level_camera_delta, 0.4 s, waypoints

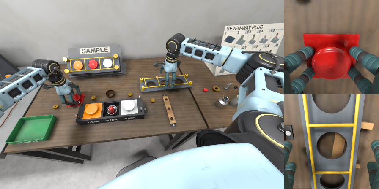R 150 465 466, 0 100 0, -13 0 99, 112, tips 19 -66 131, 19 66 131, -19 66 131, -19 -66 131. L -392 507 348, 0 100 0, -12 0 99, 52, tips 19 34 131, 19 -34 131, -19 -34 132, -19 34 132. Base. Camera 528, 0 80 59, 100 0 0

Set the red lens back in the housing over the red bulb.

R500500500i500501500m500500500r500500500 L500501500500501500473t500483497i500523494m500524494r500476494 B500500500
